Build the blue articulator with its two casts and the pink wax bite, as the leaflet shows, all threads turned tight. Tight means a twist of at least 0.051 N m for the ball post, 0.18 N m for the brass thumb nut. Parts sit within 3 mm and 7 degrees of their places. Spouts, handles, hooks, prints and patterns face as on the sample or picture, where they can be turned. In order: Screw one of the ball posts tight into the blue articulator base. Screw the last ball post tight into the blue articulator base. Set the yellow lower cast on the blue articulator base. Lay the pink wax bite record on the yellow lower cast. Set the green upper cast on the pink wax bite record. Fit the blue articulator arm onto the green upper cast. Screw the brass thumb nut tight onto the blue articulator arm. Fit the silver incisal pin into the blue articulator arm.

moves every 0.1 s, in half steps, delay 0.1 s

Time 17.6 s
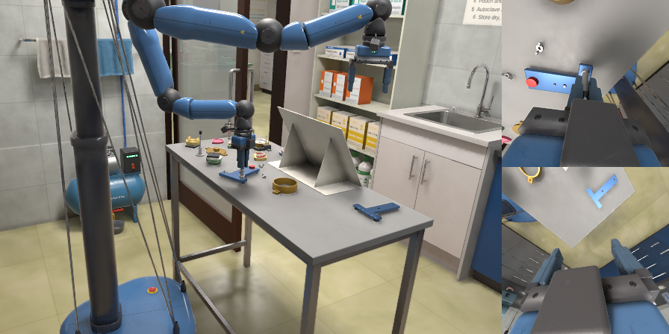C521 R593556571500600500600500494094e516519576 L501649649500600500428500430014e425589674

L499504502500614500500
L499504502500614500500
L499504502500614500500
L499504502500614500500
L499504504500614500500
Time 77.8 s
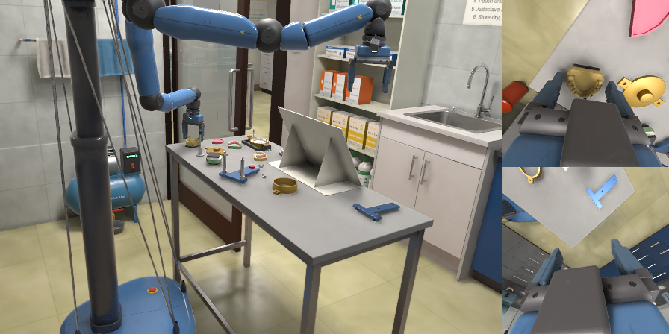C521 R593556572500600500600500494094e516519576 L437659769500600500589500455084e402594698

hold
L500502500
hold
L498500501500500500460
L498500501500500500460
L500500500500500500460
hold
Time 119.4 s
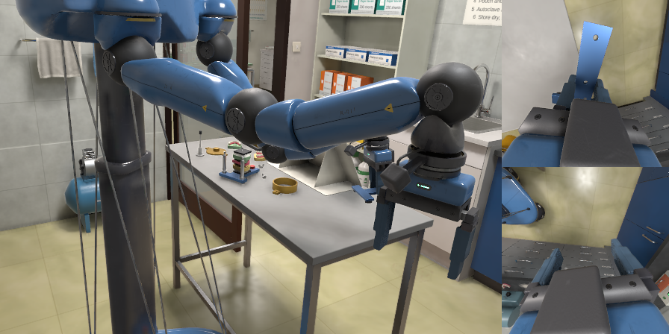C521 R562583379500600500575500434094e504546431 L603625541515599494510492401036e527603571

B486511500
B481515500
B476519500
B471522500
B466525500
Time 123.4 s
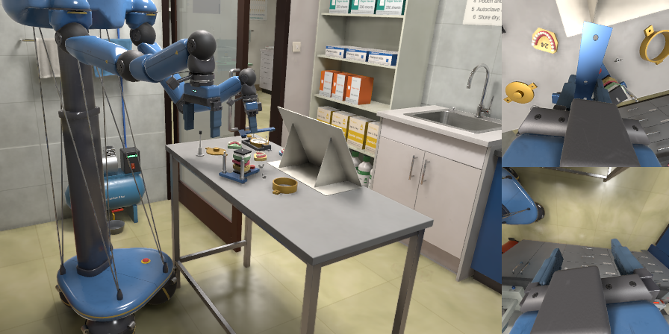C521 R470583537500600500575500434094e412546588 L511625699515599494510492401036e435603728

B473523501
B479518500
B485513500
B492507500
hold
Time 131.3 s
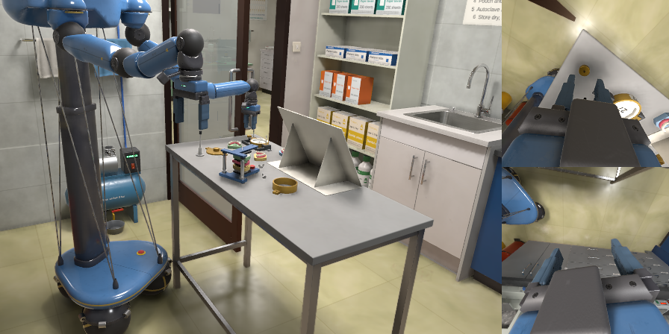C521 R462583555500600500575500434094e403546605 L510653819499600500582500442039e436594790

hold
hold
hold
L499508502
L499518502
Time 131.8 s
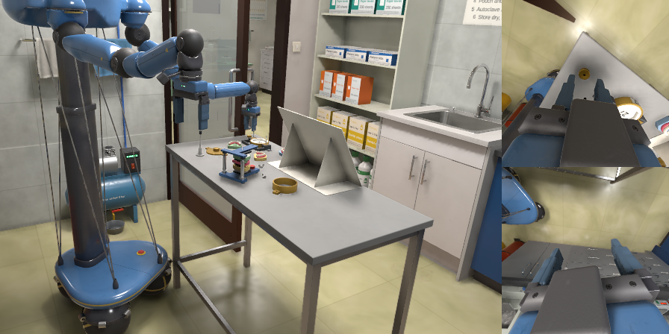C521 R462584554500600500575500434094e403546605 L510656820500600500581500442039e436593790

L499532502
L498540501
L498534501
L500522500
L500510500
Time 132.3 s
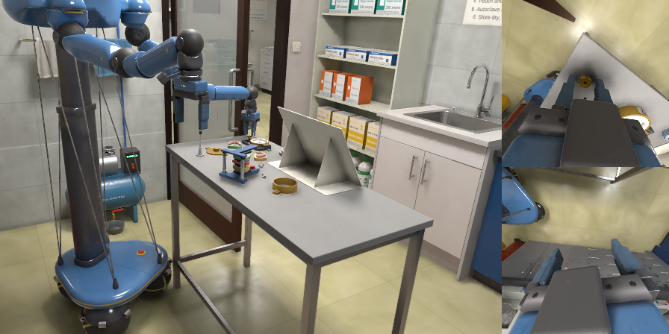C521 R462583555500600500575500434094e403546605 L510663820500600500581500442039e437593790

hold
hold
L498500501500500500461
hold
hold
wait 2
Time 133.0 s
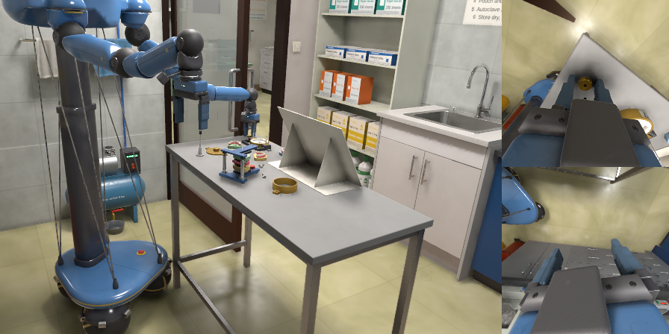C521 R462583555500600500575500434094e403546605 L510666820500600500581500442039e437592790

hold
hold
hold
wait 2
L500486500
L501470498
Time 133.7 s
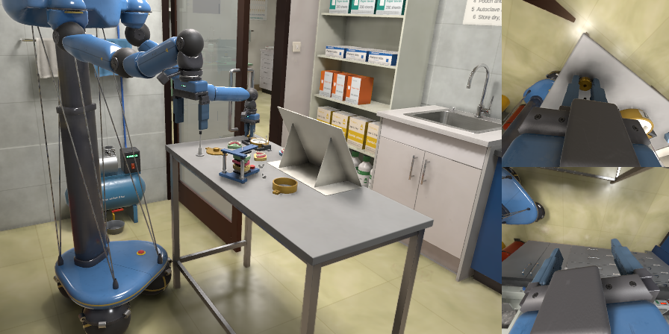C521 R462583555500600500575500434094e403546605 L510665820500600500581500442025e437592790

L499446484500496500500
L496428466500490500500
L494422437500484500500
L493426410498478501500
L494438391499474502500
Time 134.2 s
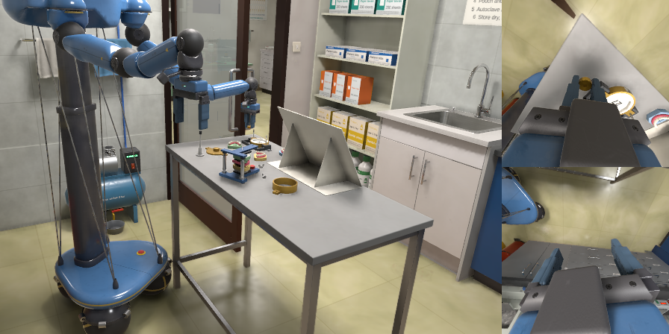C521 R462583555500600500575500434094e404546605 L509648810501600500587500450025e434597786

L493454381501472502500
L492466377500470500500
L492472377498468501500
L493480375497468497500
L495484374498470492500
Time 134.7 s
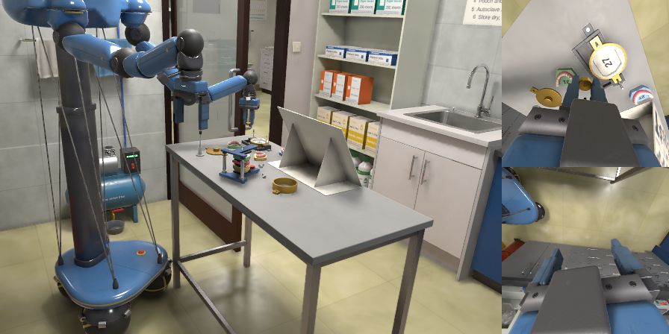C521 R462584554500600500575500434094e404546605 L507637777501600500597500476025e431602772

L493488373498470492500
L493488373496468495500
L493490375496468499500
L491492376496470501500
L491492376497470503500
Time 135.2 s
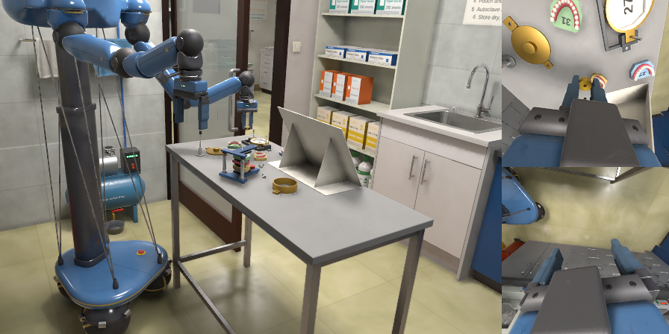C521 R462583554500600500575500434094e404546605 L505634741505600499600495506025e429604757

L491490376497468505500
L489490376500468506500
L489490376502470506500
L491490376501470504500
L494492377498468501500
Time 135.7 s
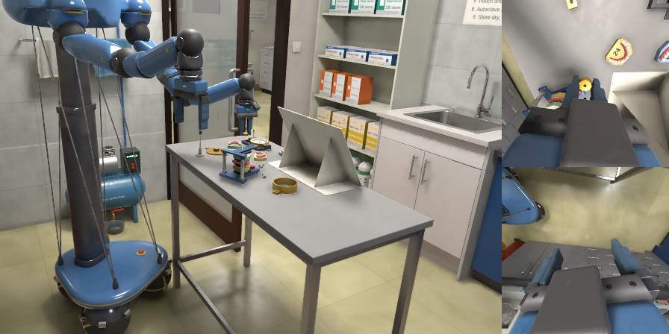C521 R462583555500600500575500434094e404546605 L503632710500600500595500532025e432597740

L492492377498468499500
L492492379498470501500
L494494391500474500500
L495496410499478498500
L496502441498484499500
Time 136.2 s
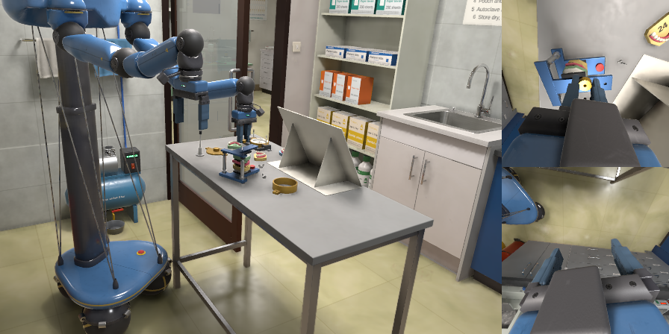C521 R462583554500600500575500434094e404546605 L501631676499600501582500558025e436582722

L498506471498490499500
L500504492
L500500500500500500500
hold
hold
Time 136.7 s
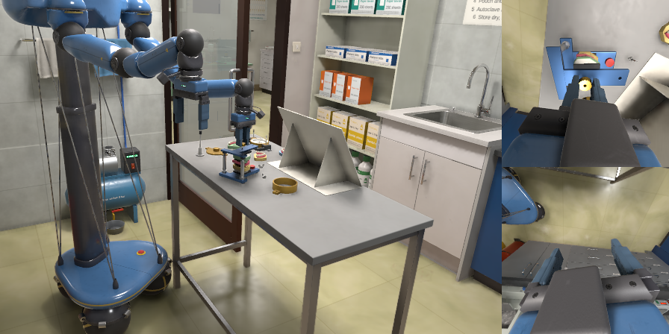C521 R462583555500600500575500434094e403546605 L500632668500600500576500564025e437576717

L500500500
L500504500
L500504500
L500504500
L500506500
L498506501
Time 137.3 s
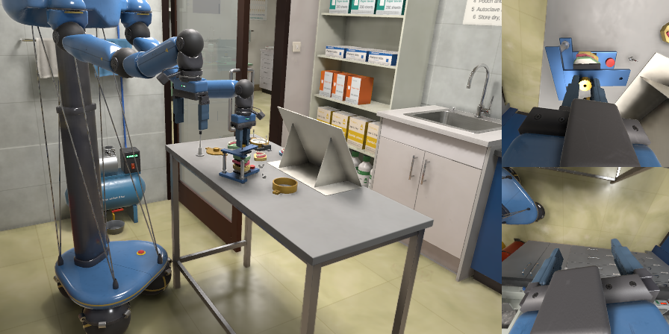C521 R462583554500600500575500434094e403546605 L500633667500600500577500564025e437575716

L500506500
L500506500
hold
hold
hold
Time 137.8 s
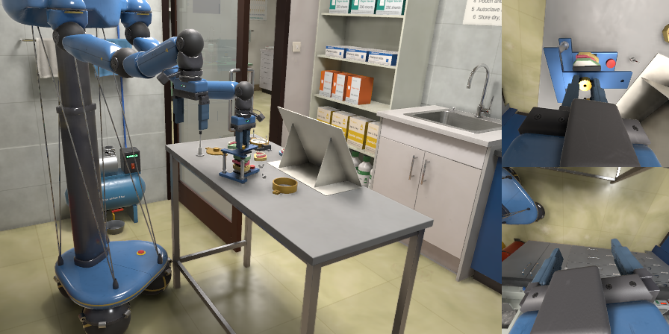C521 R462583554500600500575500434094e403546605 L500634667500600500577500564025e437575716

L498502501
L498506501500506500500
L500506500500534500500
L501506502500566500500
L501506502500592500500
L501506502500608500500
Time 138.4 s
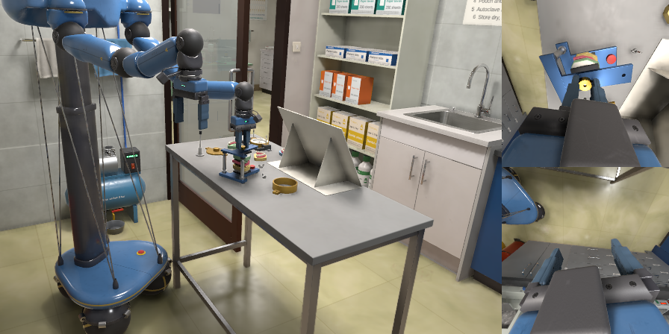C521 R461583555500600500575500434094e403546605 L500635667500600500587500549025e437575716

L501506502500614500500
L501506502500616500500
L501506502500614500500
L501506502500614500500
L500506500500616500500
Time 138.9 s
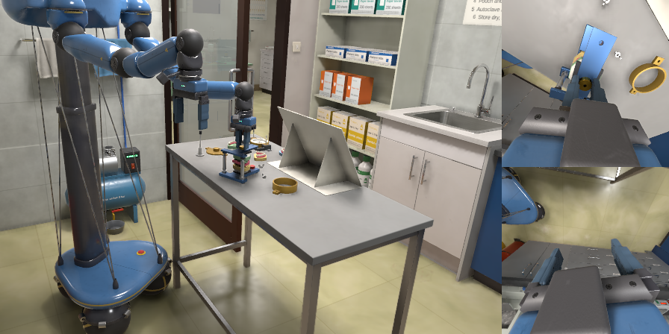C521 R461583555500600500575500434094e403546605 L500635668500600500581500441025e437575716

L500506500500616500500
L500506500500614500500
L500506500500614500500
L500506500500616500500
L500506500500616500500
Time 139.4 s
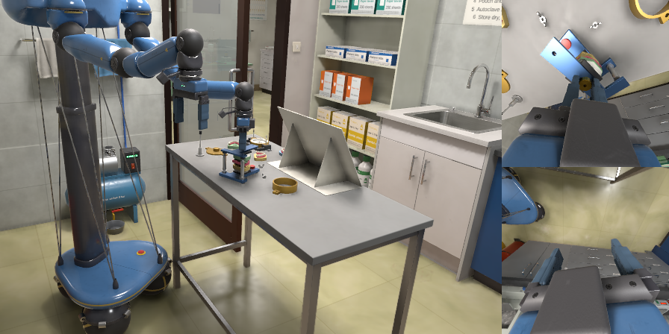C521 R461583555500600500575500434094e403546605 L501635667500600500485500401025e437575716

L500506500500614500500
L500506500500616500500
L500506500500616500500
L500506500500614500500
L500508500500614500500
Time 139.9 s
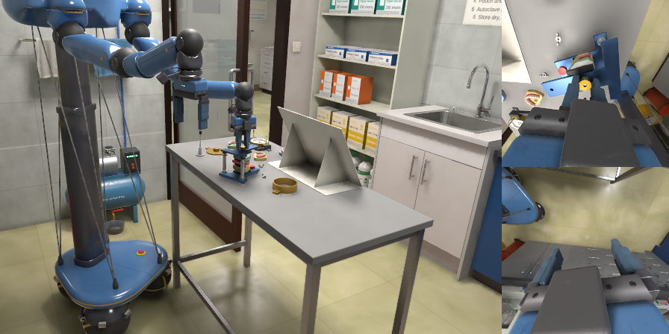C521 R461583555500600500575500434094e403546605 L501635667500600500405500469025e437575716

L500508500500616500500
L500508500500616500500
L498508501500616500500
L498508501500614500500
L498508501500614500500
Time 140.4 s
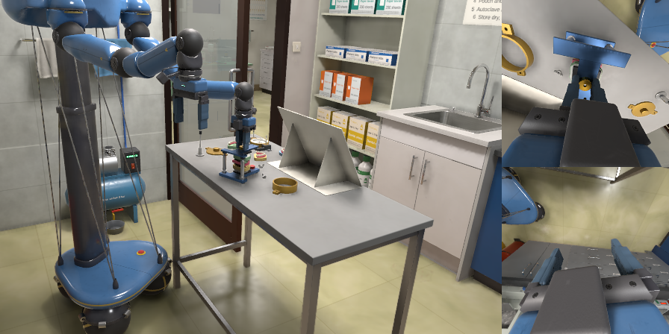C521 R461583555500600500575500434094e403546605 L500635667500600500429500570025e437575716

L498508501500616500500
L499506502500614500500
L501504502500600500500
L500500500500582500510
L500500500500548500509
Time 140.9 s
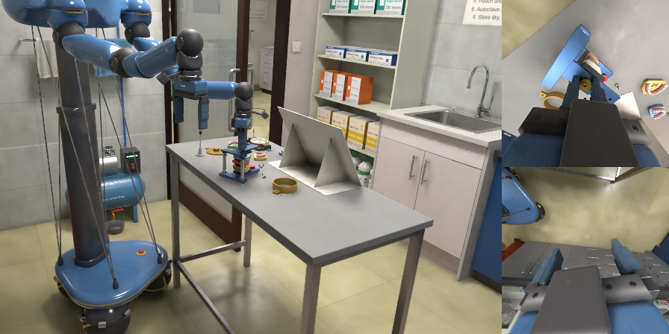C521 R462583555500600500575500434094e404546605 L500635667500600500525500597025e437576716

L498500501500516500500
hold
hold
hold
L500500500500494500500
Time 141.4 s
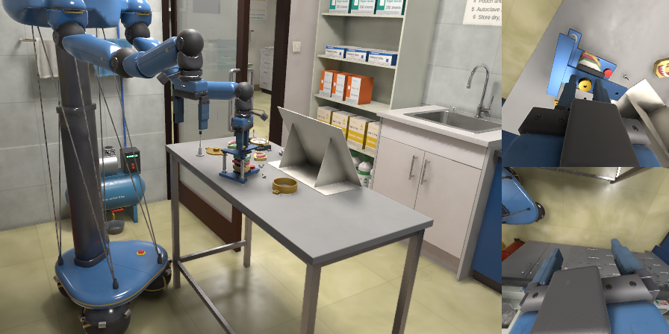C521 R462583554500600500575500434094e404546605 L500635667500600500545500589034e437576717

L500500500500466500500
L500498500500432500500
L500498500500406500500
L500498500500392500500
L500500500500386500500
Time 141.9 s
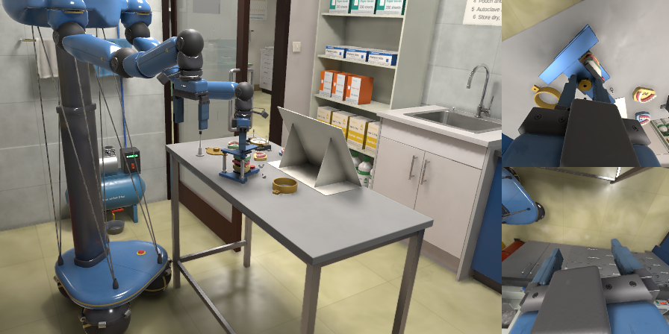C521 R462583554500600500575500434094e404546605 L500635667500600500490500599034e437576716

L500500500500386500500
L500498500500386500500
L500498500500384500500
L500498500500384500500
L500500500500386500500
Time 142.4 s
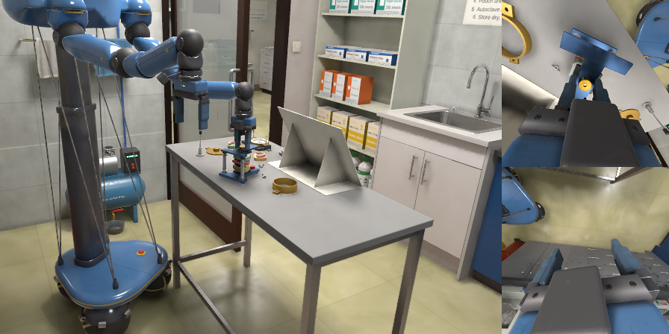C521 R462583554500600500575500434094e403546605 L500635667500600500406500535034e437575716

L500500500500386500500
L501498502500384500500
L501498502500384500500
L501500502500384500500
L500500500500384500500
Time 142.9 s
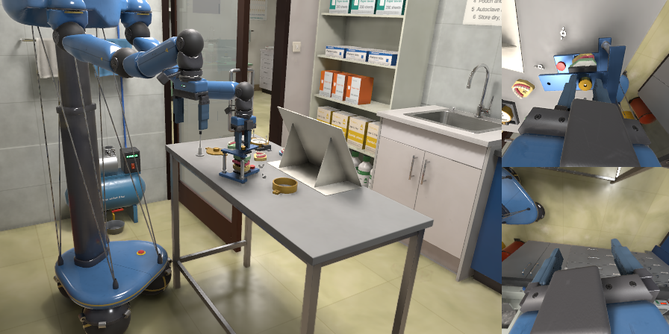C521 R462583554500600500575500434094e403546605 L501635667500600500427500432034e437575716

L500498500500386500500
L500498500500386500500
L499500502500384500500
L499500502500384500500
L498500501500386500500
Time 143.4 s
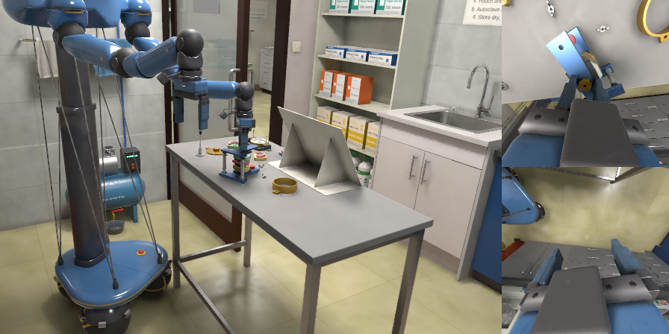C521 R462583554500600500575500434094e403546605 L501635667500600500528500404034e438574716

L500498500500386500500
L498498501500386500500
L498498501500384500500
L498500501500386500500
L500500500499400498500
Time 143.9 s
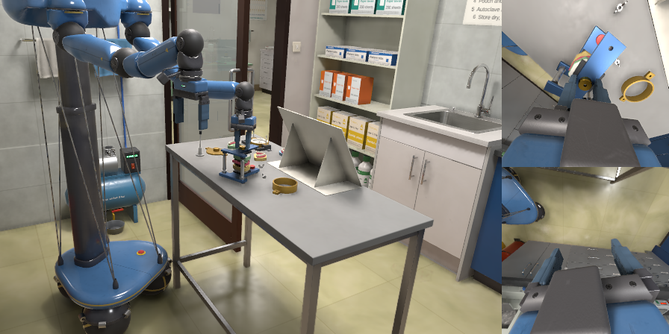C521 R462583554500600500575500434094e403546605 L501635667499600500596501472034e438575716

L500500500499418498466
L498498501500454500500
L498498501500486500500
L500500500500498500500
L500500500
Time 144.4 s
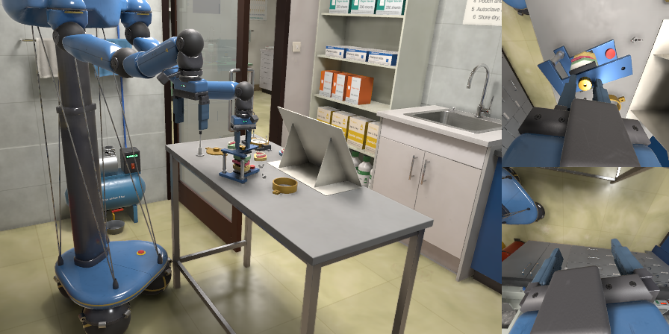C521 R462583554500600500575500434094e403546605 L500635667500600500595500531030e437576717

hold
hold
hold
L499502502500534500500
L499506502500572500500
L499508502500594500500
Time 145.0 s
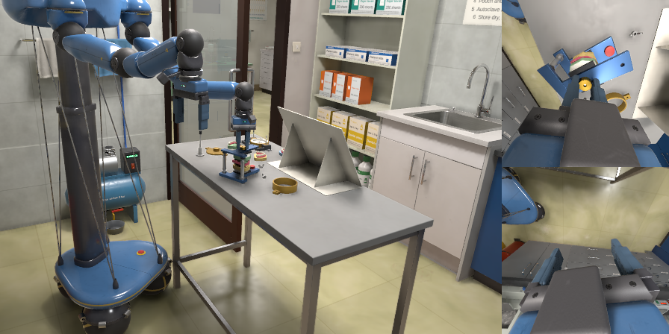C521 R462583554500600500575500434094e403546605 L501635667500600500599500513025e437575716

L499508502500608500500
L499508502500614500500
L499508502501616502500
L499508502502616501500
L499508502502616499500
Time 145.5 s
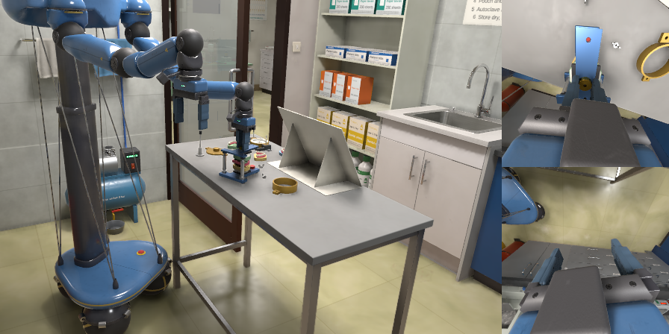C521 R462583554500600500575500434094e403546605 L501635667500600500561500421025e437575716

L499508502500616500500
L499508502501616502500
L499508502501616502500
L497508503500616500500
L497508503500616500500
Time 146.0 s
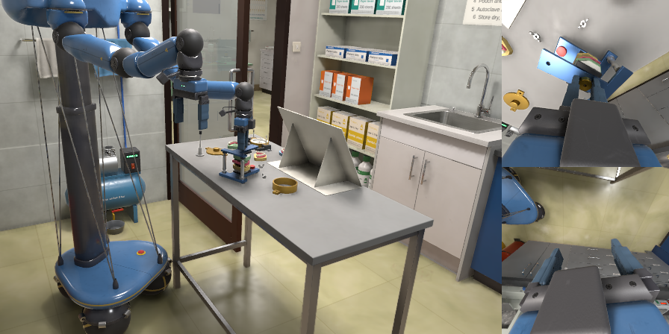C521 R461583555500600500575500434094e403546605 L501635667500600500456500410025e437575716

L499508502502614499500
L499508502502616499500
L499508502502616499500
L499508504500616500500
L499508504501616502500
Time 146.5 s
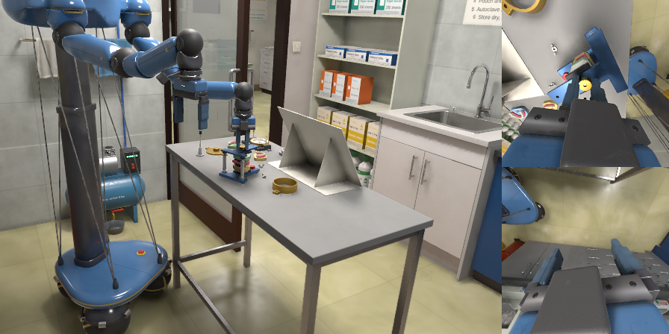C521 R461583554500600500575500434094e403546605 L500635667501600500400501499025e437576716

L499508502502616499500
L499508502502616499500
L501508502500616500500
L501508502500616500500
L501508502500614500500
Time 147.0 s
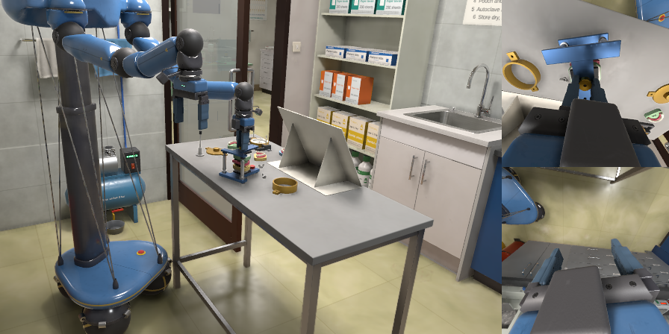C521 R461583555500600500575500434094e403546605 L500635667500600500455500589025e437575717

L501508502500612500500
L501504502500602500500
L501500502500582500510
L501500502500548500509
hold
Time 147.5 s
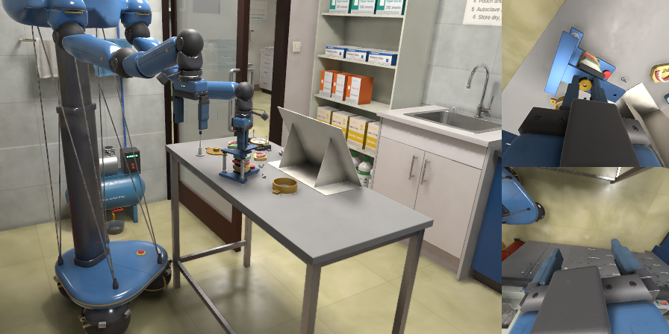C521 R462583554500600500575500434094e403546605 L500635668500600500539500592025e437576717

hold
L498498501500494500500
L498498501500466500500
L500500500500432500500
L500500500500408500500
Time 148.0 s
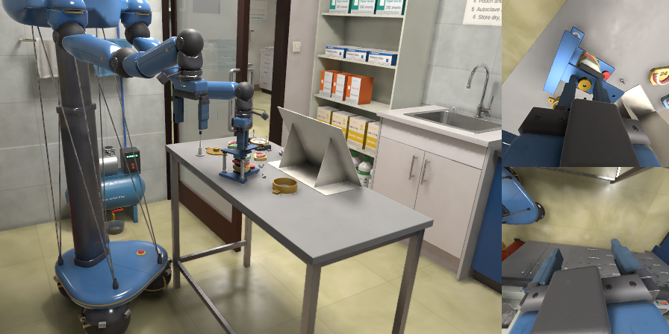C521 R462583555500600500575500434094e404546605 L500635668500600500535500594034e437576717

L500498500500392500500
L498500501500386500500
L498500501500386500500
L500498500500386500500
L500498500500384500500
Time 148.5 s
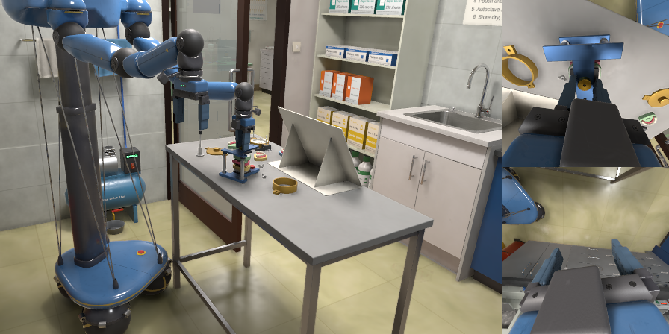C521 R462583554500600500575500434094e404546605 L500635668500600500439500579034e437576717

L500500500500384500500
L498500501500386500500
L498498501500386500500
L498498501500384500500
L500500500500384500500
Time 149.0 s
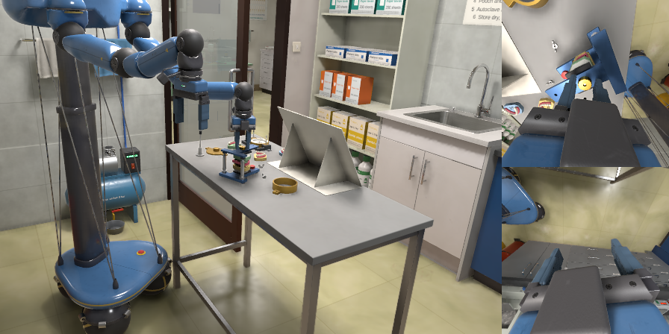C521 R462583554500600500575500434094e403546605 L500635668500600500405500470034e437576717

L500500500501386502500
L501498502500386500500
L501498502500384500500
L498500501500384500500
L500498500500386500500
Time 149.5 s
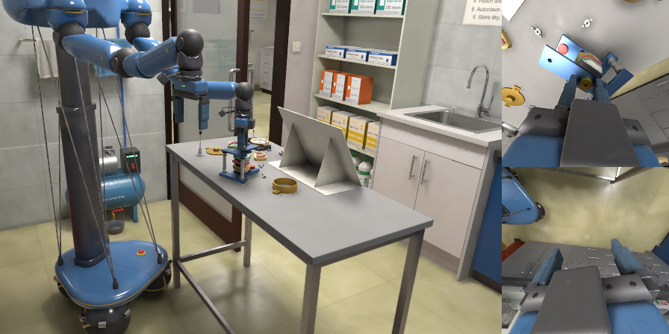C521 R462583554500600500575500434094e403546605 L500635668500600500484500401034e437576717

L498500501500386500500
L500498500500384500500
L500500500500384500500
L500498500500386500500
L498498501500386500500
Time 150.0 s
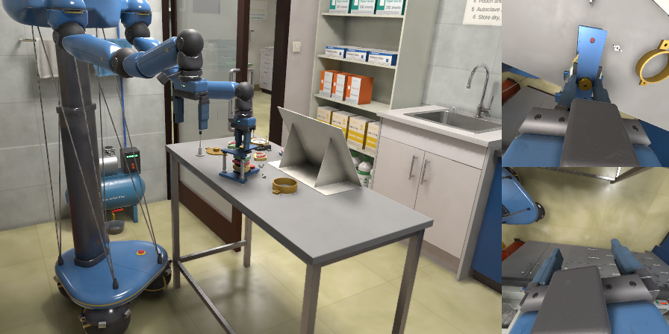C521 R462583554500600500575500434094e403546605 L500635668499600500581501442034e437575716

L500498500499388498500
L500500500499400498500
L498500501500418500466
L498500501500452500500
L500500500500484500500
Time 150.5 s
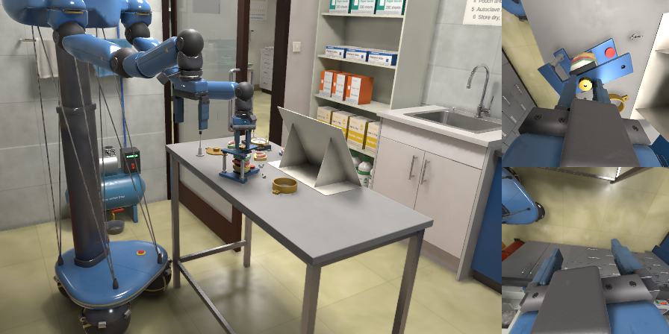C521 R462583554500600500575500434094e403546605 L500635668500600500596500528034e437576717

hold
hold
hold
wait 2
L499502502500534500500
L499506502500572500500
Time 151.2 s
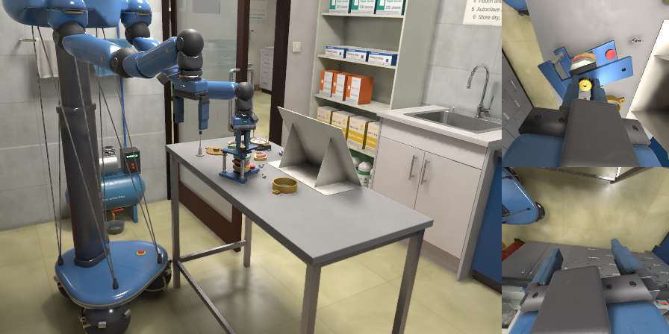C521 R462583554500600500575500434094e403546605 L500635668500600500596500528025e437576717

L499506502500594500500
L499506502500608500500
L498506501500616500500
L498506501500616500500
L498506501500616500500
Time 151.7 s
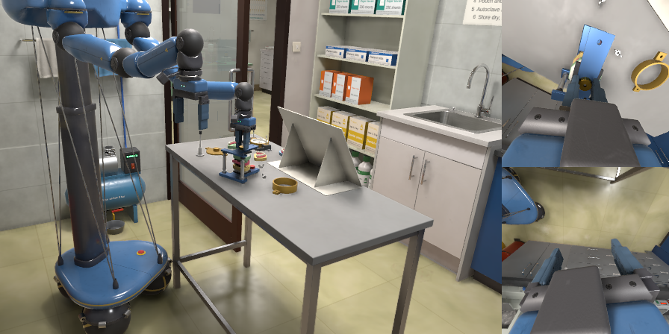C521 R462583555500600500575500434094e403546605 L500635668500600500577500436025e437576717

L499508502500616500500
L499508502500616500500
L499508502502616499500
L499508502502616501500
L499508502501616502500
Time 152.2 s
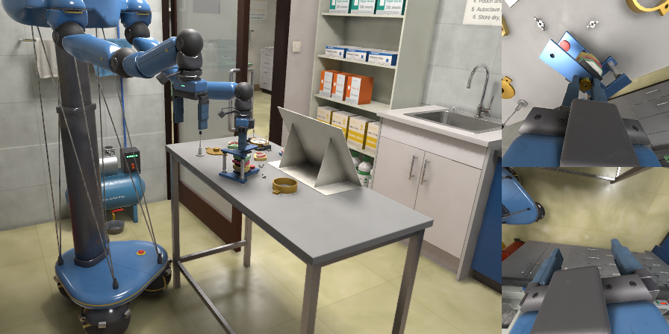C521 R461583554500600500575500434094e403546605 L500635668501600500477500403025e437576717

L499508502500616500500
L499508502500616500500
L499508502500616500500
L499508502502614499500
L499508502502614499500
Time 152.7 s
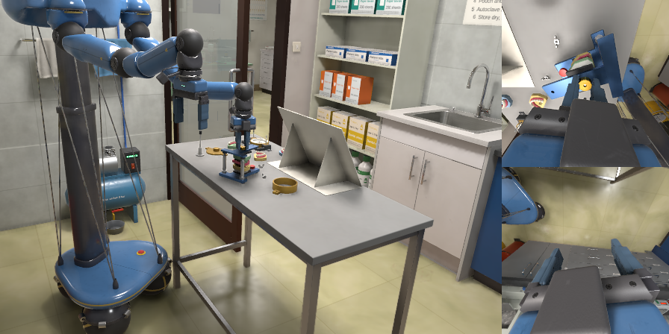C521 R461583555500600500575500434094e403546605 L500635668501600499403500477025e437576717

L499508502501616502500
L499508502501616502500
L499508502500616500500
L499508502500616500500
L501508502502616499500
